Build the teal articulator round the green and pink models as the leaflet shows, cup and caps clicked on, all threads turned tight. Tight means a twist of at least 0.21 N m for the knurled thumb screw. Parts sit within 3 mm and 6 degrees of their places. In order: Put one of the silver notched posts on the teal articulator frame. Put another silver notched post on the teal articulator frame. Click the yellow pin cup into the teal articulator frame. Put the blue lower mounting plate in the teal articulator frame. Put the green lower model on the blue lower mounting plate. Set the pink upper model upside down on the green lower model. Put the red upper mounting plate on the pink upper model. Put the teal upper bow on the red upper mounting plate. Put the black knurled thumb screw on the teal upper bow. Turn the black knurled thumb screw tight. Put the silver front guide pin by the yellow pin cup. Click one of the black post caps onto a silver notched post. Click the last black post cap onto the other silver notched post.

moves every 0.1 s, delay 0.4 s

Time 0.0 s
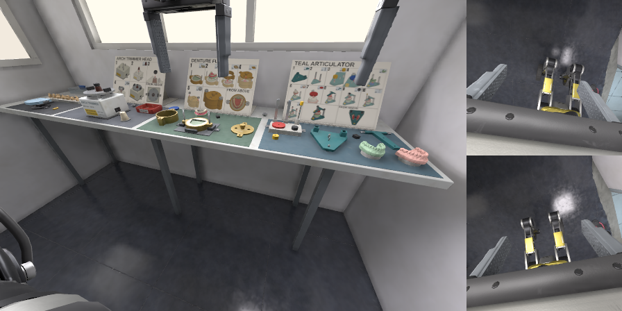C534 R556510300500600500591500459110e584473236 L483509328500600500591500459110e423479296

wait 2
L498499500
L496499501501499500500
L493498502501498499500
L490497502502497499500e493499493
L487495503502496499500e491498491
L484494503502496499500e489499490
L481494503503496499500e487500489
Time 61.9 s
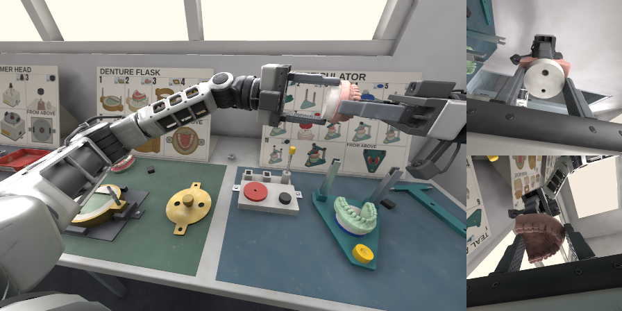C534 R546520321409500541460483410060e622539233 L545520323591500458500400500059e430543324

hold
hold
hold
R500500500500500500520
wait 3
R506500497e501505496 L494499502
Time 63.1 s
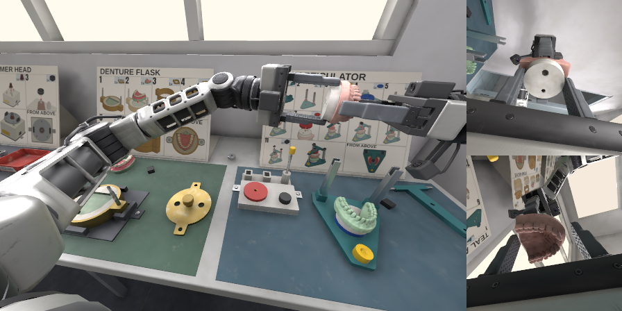C534 R546520321409499541460483410080e622540232 L545521323591501459501400500059e430543324

R544520494515497473500e500504498 L516511480514501533500
R542527500520493464495 L529513473518500539500
R538528503523489460500 L531513472519500541500
R534528505522485460495 L529512472519500540500
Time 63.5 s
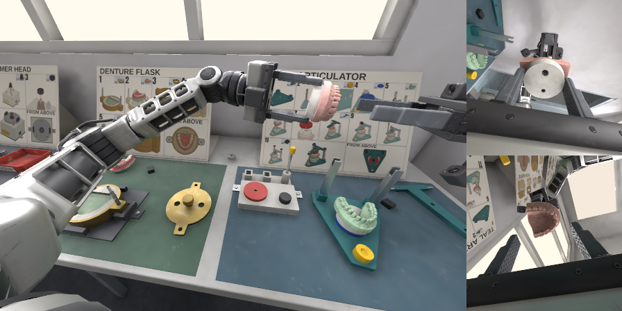C534 R561522315409504541459490409080e623545226 L538522325590514459513401494059e427540323

R534528506521482460500 L528513473519500539500
R535528505519478461496 L526518474518500537500
R535528505516475462500 L523525476516501535500e577469463
R535527505514472463496 L519532480513501529500
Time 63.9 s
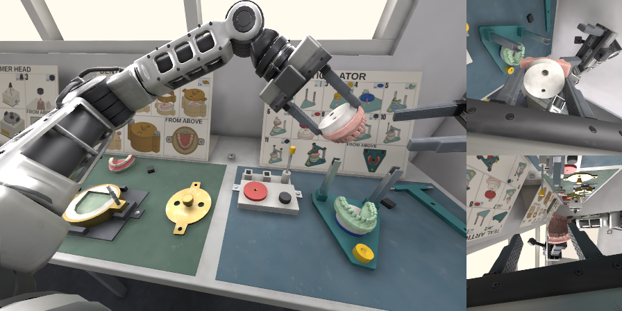C534 R578533315416540537477537410066e622541230 L549527313564571469564429470059e451512324

R536526505511469464500 L513537485509500520500
R536525505508467465496 L507539491505500512500
R536525505505465466500 L503534496502501505500
R536524504501463469496 L502524498501501502500
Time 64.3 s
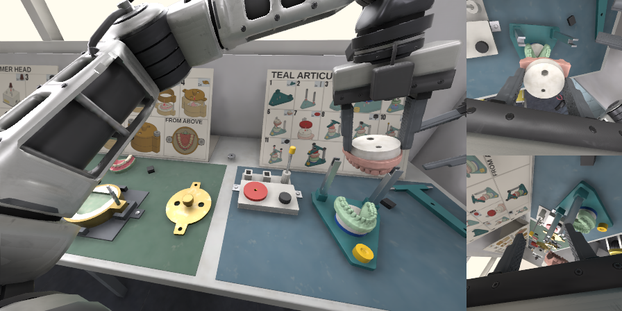C534 R593545317438574527535557425058e619535239 L560537303516598492589483458059e484499310

R535522504497463472500e488488517 L501511499500500500500
R530521504496469476500e491492513
R521521503497479484500e496499506 Le499496499
R511518502498488491500
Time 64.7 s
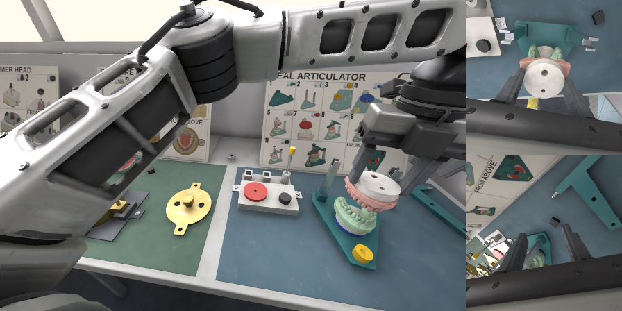C534 R610556319472595512588531463050e615530247 L563553299499600499590500457059e492504308

R504510501499495496500
hold
hold
hold
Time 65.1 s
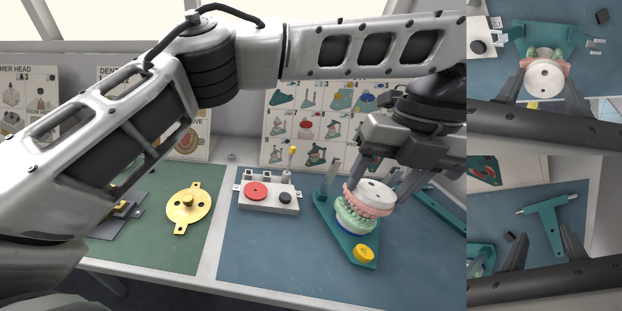C534 R621565320498600501600502501050e613529250 L563554299500600499590500457059e491503307

L500500500
L500502501
L500504501501500500500
L499504500
L499504499
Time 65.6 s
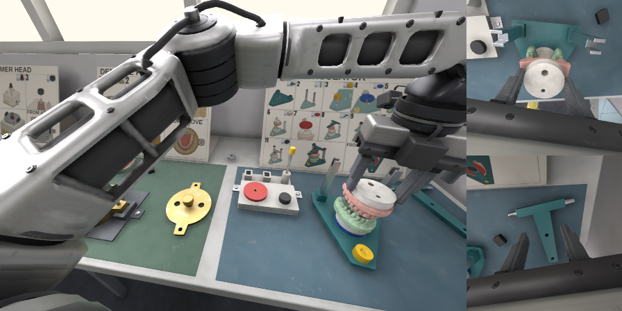C534 R621567320500600500600500503050e613529250 L563554299500600499590500457059e491504307

L500504500
L500504500
hold
L500500500
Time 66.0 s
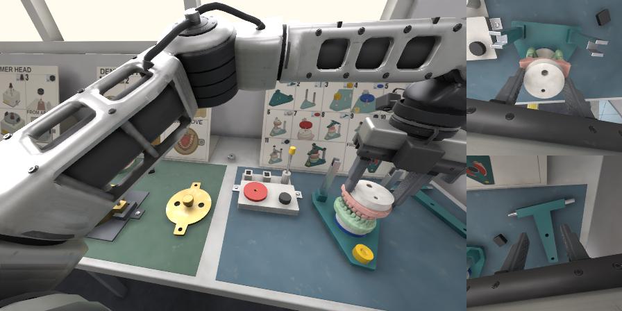C534 R621566320500600500600500503050e613529250 L563556299500600500590500457059e491504308

hold
hold
L500500500500500500514
hold
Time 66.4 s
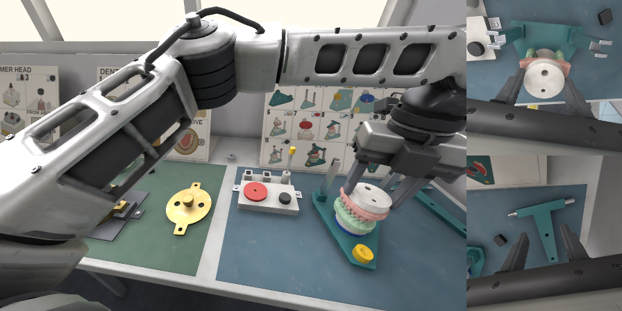C534 R621566320500600500600500503050e613529250 L563557299500600500590500457059e491505308

hold
hold
R500504500 L499493500
R500513500 L499479501
R500521500 L490472505500497500500
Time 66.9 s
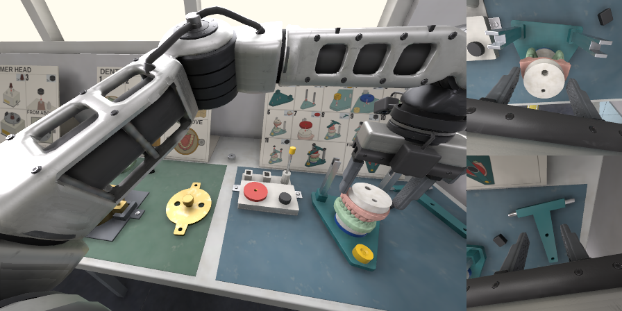C534 R621566320500600500600500503050e613529250 L563557299500600500590500457073e491505308

R500525500 L473477511500491500500
R499523500 L458489518500486500500e458488518
R499519500 L449505522500483500500e449494521
R500513500500500500460 L445516523499482500503e445501521
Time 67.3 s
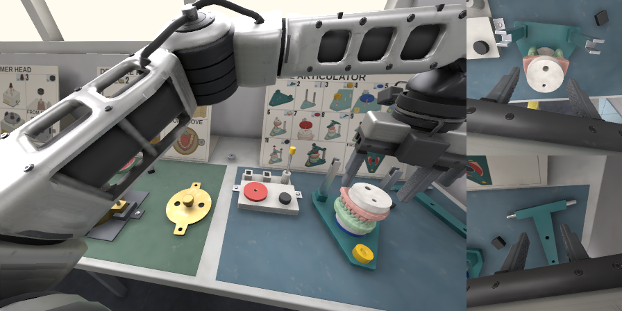C534 R621572320500600500600500503050e613532250 L561550300500600500591500458073e490502308

R500506500500500500460 L444520523499481500500
R500501500500500500460 L445519523500481501500
L448519522500483501500
L457519519500486501500
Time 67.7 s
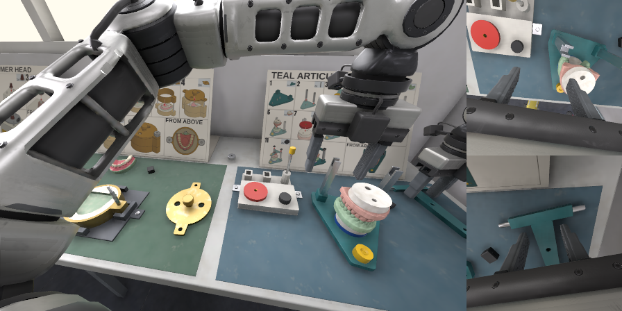C534 R621580320500600500600500503041e614536249 L540550309500600500598500481075e468499316

L471520512500490500500
L486517506500495500500e486505501
L495508502
L499501500
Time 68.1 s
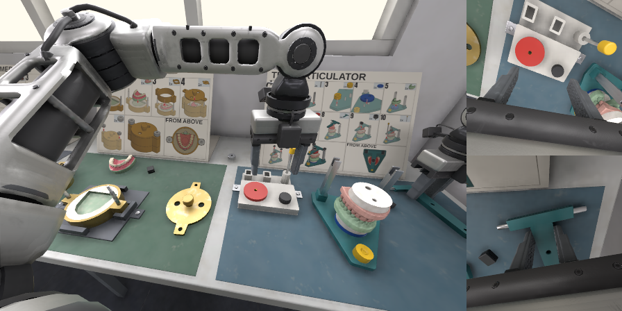C534 R621580320500600500600500503030e614536249 L518558319500600500600500507076e446503321

hold
hold
L500513501
L500526501500500501500
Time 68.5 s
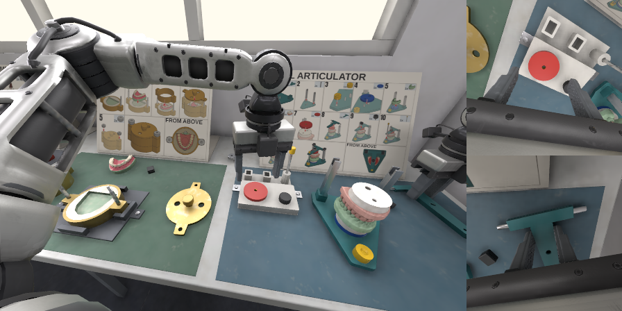C534 R621580320500600500600500503030e614536249 L514563320500600500599500511076e442505321

L500530501
L501525500
L500515500
hold
hold
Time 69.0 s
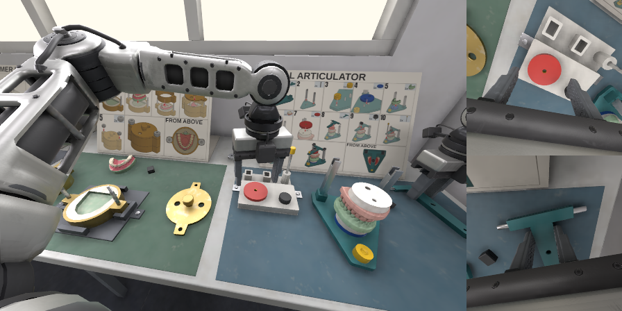C534 R621580320500600500600500503030e614536249 L514570320499600500599501511076e443509323

L500499500500500500460
L500499500500500500460
L500500500500500500460
L500500500500500500490
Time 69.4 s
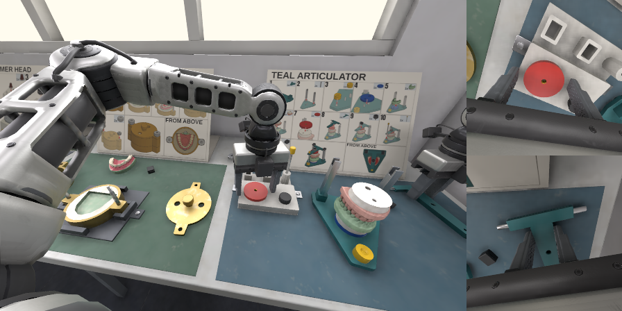C534 R621580320500600500600500503030e614536249 L514575320499600500599501511076e443510323

L500500500500500500490
L500500500500500500490
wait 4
L501486499
L503471499
L509460497500501500500e507480493
L517456493e515477492
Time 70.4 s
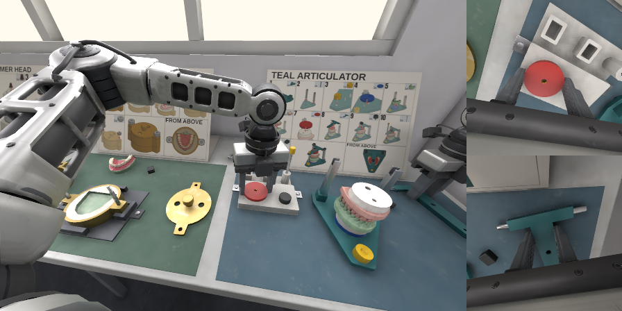C534 R621580320500600500600500503030e614536249 L514575320499600500599501511058e443510323

L528456488500502500500e527478491
L537460484500504500500e537481490
L543465482500504500500e544483488
L547471480500504500500e548486485
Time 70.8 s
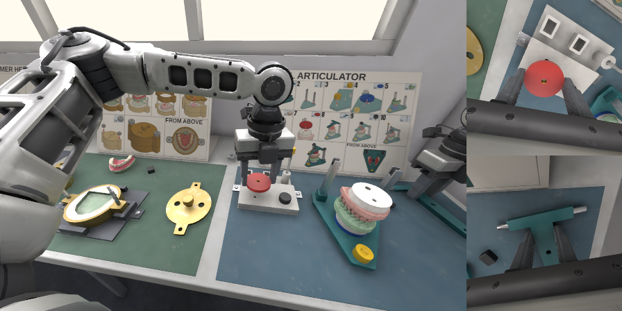C534 R621580320500600500600500503030e614536249 L517562319500600500599500510058e447503321

L551484478500505499500e551493483
L553497477500505499500e552500482
L551507479500504499500e549506482
L546514481500504499500e545510482
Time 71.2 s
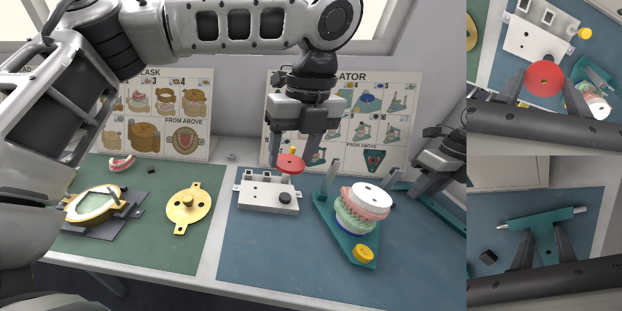C534 R621580320500600500600500503030e614536249 L534545312499600500600501506058e465495315

L532519487500503499500
L518519493501502499500
L507512498
L502504500500500500500
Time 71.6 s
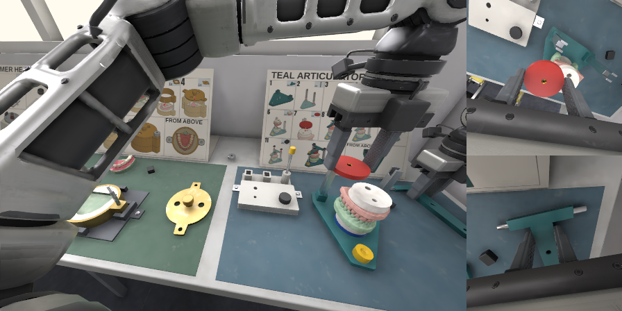C534 R621580320500600500600500503030e614536249 L556544302499600499600501498058e487497307

hold
hold
L500501500
L500502500499500500500
